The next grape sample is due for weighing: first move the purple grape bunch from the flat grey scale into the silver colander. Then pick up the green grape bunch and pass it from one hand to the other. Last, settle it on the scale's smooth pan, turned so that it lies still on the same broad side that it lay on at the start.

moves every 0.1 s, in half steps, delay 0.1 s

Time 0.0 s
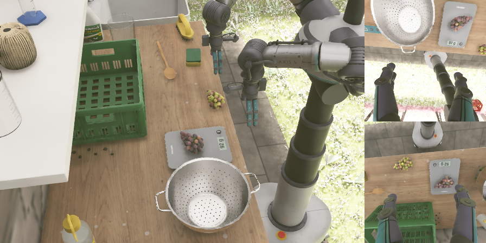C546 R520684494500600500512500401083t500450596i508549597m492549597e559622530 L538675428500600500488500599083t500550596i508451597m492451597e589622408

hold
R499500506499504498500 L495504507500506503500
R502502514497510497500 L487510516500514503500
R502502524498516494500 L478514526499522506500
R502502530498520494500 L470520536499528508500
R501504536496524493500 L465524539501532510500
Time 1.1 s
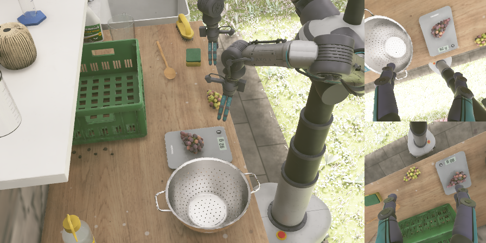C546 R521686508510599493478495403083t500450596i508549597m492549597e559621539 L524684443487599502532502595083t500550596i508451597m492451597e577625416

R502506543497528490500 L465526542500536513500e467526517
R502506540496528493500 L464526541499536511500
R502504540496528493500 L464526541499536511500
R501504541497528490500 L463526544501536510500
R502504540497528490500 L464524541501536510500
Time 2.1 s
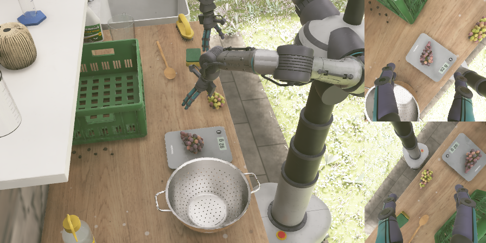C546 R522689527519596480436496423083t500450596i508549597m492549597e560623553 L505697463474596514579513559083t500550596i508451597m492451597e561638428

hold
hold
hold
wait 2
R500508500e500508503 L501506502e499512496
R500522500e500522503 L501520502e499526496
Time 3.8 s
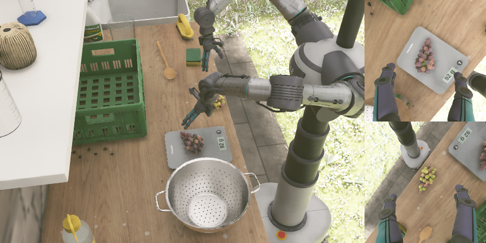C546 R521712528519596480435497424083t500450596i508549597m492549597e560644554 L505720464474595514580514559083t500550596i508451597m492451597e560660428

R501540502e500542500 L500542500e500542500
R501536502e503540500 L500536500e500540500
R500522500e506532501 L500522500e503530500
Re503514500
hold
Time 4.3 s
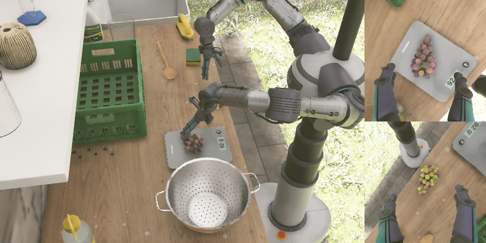C546 R522720528519596480435497424083t500450596i508549597m492549597e560654554 L505729464474595514580514559083t500550596i508451597m492451597e560671428

hold
hold
hold
L497524500t500497500i500503500m500503500
L493548501t500496501i500503501m500503501
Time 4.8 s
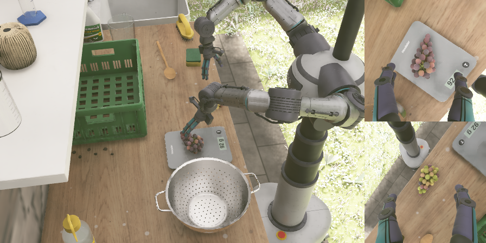C546 R522720528519596480435497424083t500450596i508549597m492549597e560654554 L505729464474595514580514559083t500550596i508451597m492451597e560671428

L489562499t500487504i500510503m500510503
L490564498t500499500i500501500m500501500
L493554498t500492502i500506502m500506502
L494540499t500505497i500497498m500497498
L496522501t500499500i500501500m500501500
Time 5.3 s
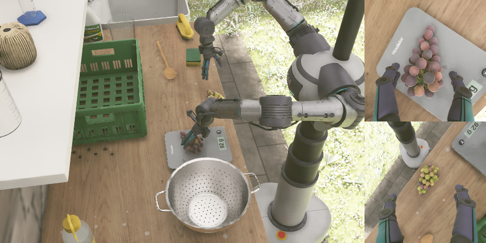C546 R521720528519596480435497424083t500450596i508549597m492549597e560654554 L502744464474595514580514559073t500542598i508457599m492457599e557679431

Lt500505498i500496498m500496498
hold
Lt500503499
Lt500498499i500500499m500500499
Lt500494500i500505500m500505500
hold
Lt500496500i500505500m500505500
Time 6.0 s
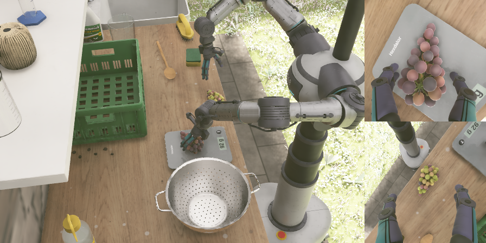C546 R522720528519596480435497424083t500450596i508549597m492549597e560654554 L502746464474595514580514559074t500542596i508457597m492457597e556681431

Li500505500m500505500
Li500505500m500505500
Lt500499500i500505500m500505500
Lt500498500i500505500m500505500
Lt500497500i500505500m500505500
Lt500497500i500505500m500505500
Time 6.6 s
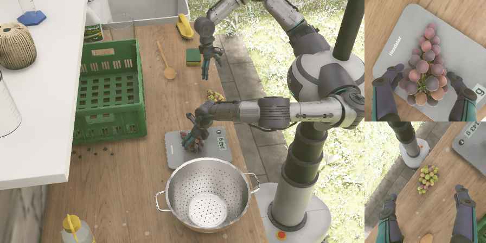C546 R521720528519596480435497424083t500450596i508549597m492549597e560654554 L502746464474595514580514559063t500539596i508464597m492464597e556681431

Lt500497500i500505500m500505500
Lt500497500i500505500m500505500
Lt500496500i500505500m500501500
Lt500501500i500505500
Li500505500
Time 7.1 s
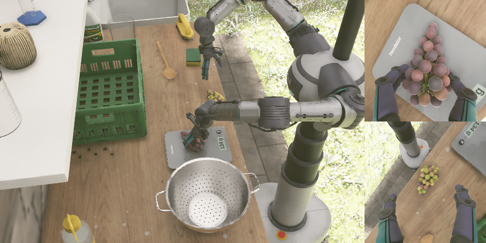C546 R522720528519596480435497424083t500450596i508549597m492549597e560654554 L502746464474595514580514559054t500535596i508471597m492468597e556681431

Li500505500
Li500505500
Li500505500
Lt500498500i500501500m500501500
Lt500491500i500503500m500504500
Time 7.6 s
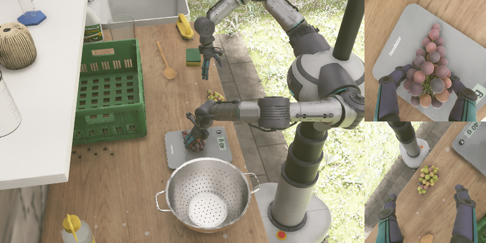C546 R521720528519596480435497424083t500450596i508549597m492549597e560654554 L502746464474595514580514559053t500537596i508477597m492468597e556681431

Lt500486499i500505499m500508500
Li500507499
Li500509499m500509500
Lt500490500i500510498
hold
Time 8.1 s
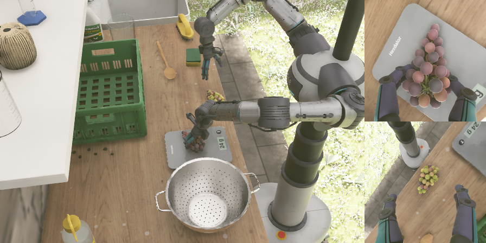C546 R521720528519596480435497424083t500450596i508549597m492549597e560654554 L502746464474595514580514559048t500533596i508477597m492469597e556681431

hold
L502476499
L502452499i500507499e508480488
L500430500
L500418500
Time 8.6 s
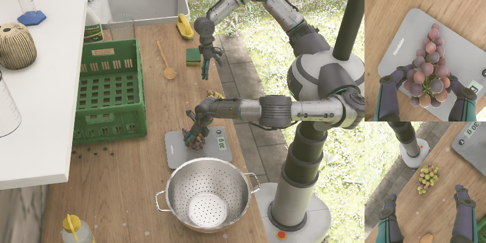C546 R521720528519596480435497424083t500450596i508549597m492549597e560655554 L502741464474595514580514559047t500533596i508478596m492471597e557679430

L502406496
L503400487500498500500
L506408464500492500500
L510424440500488500500
L515450418500484500500e530482449
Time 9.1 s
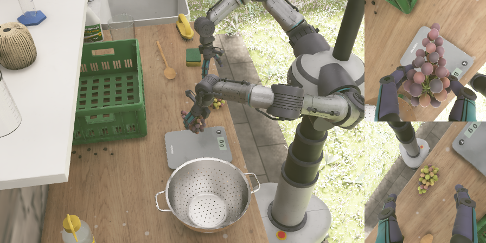C546 R521720528519596480435497424083t500450596i508549597m492549597e560655554 L502717460473595513578514561047t500533596i508478597m492471597e562667428

L517474405502480499500
L518490397500478500500
L518498397499480498500
L518500397499480498500
L518500397500478500500
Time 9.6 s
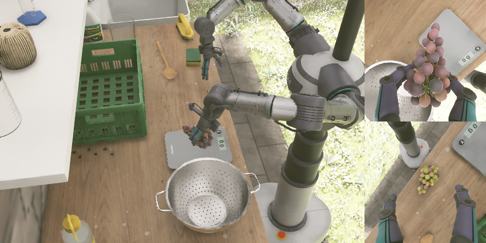C546 R522720528519596480435497424083t500450596i508549597m492549597e560655554 L507710435472596509567513573047t500533596i508478597m492471597e571664413

L518502397500478500500e533514455
L518506399500480500500e528520459
L517526405500482500500
L513548416498482501500
L509572443498488501500
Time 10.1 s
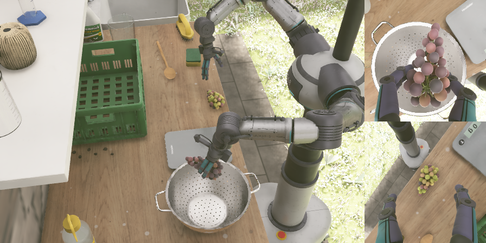C546 R522720528519596480435497424083t500450596i508549597m492549597e560655554 L511713407471596503552513585047t500533596i508478597m492471597e579668402

L506590466500494500500
L504592486
L502584496
L501568502e489532496
L501554502e490528498
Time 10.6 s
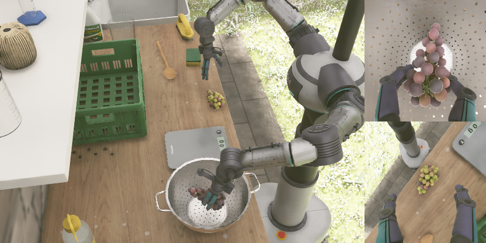C546 R521720528519596480435497424083t500450596i508549597m492549597e560655554 L513735398471596501546513588047t500533596i508478597m492471597e579677398

L500540500e494520499
L500526500
L501512502
hold
hold
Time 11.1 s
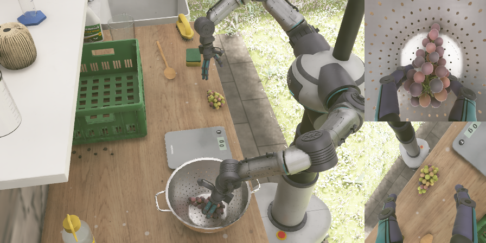C546 R521720528519596480435497424083t500450596i508549597m492549597e560654554 L513745399470596501546513588047t500533596i508478597m492471597e577682398

hold
Lt500495500i500504500m500503500
Lt500499500i500501500m500500501
Lt500501500i500499500m500499500
Lt500501500
Lt500501500i500499500m500499500
Lt500501500i500499500m500499500
Lt500505500i500494500m500495500
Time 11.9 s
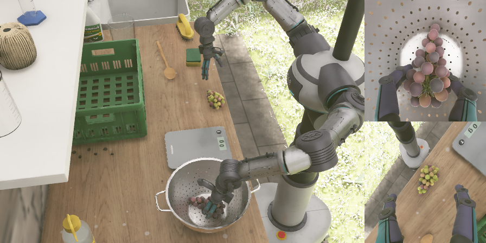C546 R522720528519596480435497424083t500450596i508549597m492549597e560654554 L513745399470596501546513588051t500535596i508476597m492469597e577682398

Lt500508500i500488500m500492500
Lt500511500i500483500m500489500
Li500485500m500490500
L500500500t500504500m500494500
Lt500499500m500498499
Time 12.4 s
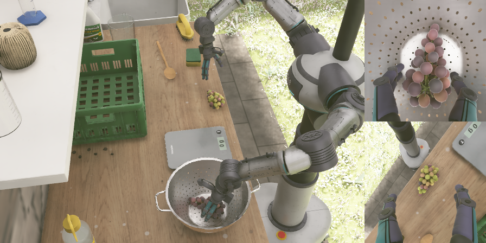C546 R522720528519596480435497424083t500450596i508549597m492549597e560654554 L513745399470596501546513588074t500545596i508461597m492459597e577682398

hold
hold
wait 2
R501506502499506498500 L504474499t500503500i500497500m500497500
R500512503497512497500 L507446499t500506500i500494500m500494500
R498516504498516494500 L511422501
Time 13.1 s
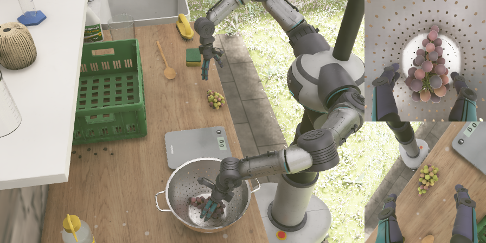C546 R521721528519596479433497426083t500450596i508549597m492549597e560655554 L513741398470596501546513588079t500546596i508455597m492455596e577681398

R498518504496520493500 L515408503t500503500
R498522504496524493500 L517402514504502502500
R498524504496526493500 L521406532507504505500e535468492
R497526505496526493500 L522430560513510510500e534480490
R497526505496526493500 L521458584520514512500e529492488
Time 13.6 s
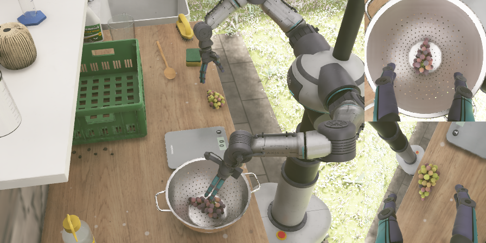C546 R521726529520594472419500442083t500450596i508549597m492549597e558658555 L518718403468595505548511587083t500550596i508451597m492451596e586671396

R499526506495528491500 L518480600526518515500
R498524507495526491500 L518492602527518517500
R498522504496524493500 L518496600526518515500
R498520504498520494500 L516496594523516515500
R498516504498516494500 L513496578522514513500
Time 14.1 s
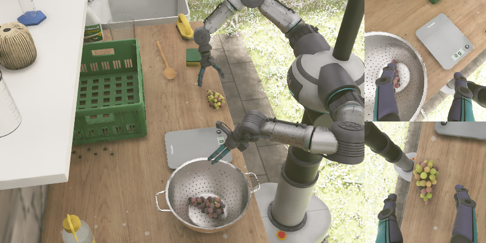C546 R520733530519591463407504462083t500450596i508549597m492549597e556662557 L522713430458585532561500579083t500550596i508451597m492451596e591670394

R497512503499514496500 L509498558516512510500
R500506500 L506498532509506505500
hold
R501500502500500500500
hold
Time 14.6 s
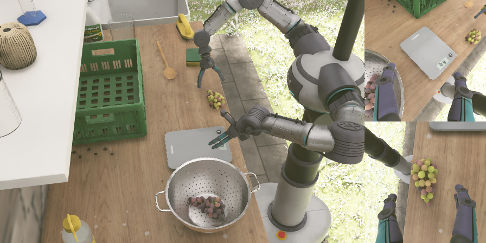C546 R520735530519590461405507470083t500450596i508549597m492549597e555664558 L524713441456579543566496575083t500550596i508451597m492451596e590670394

R500502500t500502500i500499500m500499500
R503520495t500505500i500495500m500495500
R505542491
R507556489500498500500t500504500i500496500m500496500
R507558489t500503501
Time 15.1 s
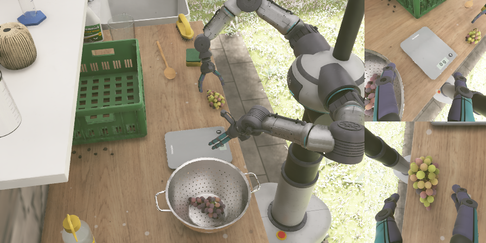C546 R520741529519590461405507470078t500455596i508544597m492544597e553666558 L524713441456579543566496575083t500550596i508451597m492451596e590670394

R506550492t500514502i500490502m500490502
R505538493t500501500i500499500m500499500
R503520497t500506501i500494501m500494501
Rt500494498i500503499m500503499
Rt500503500i500497500m500497500
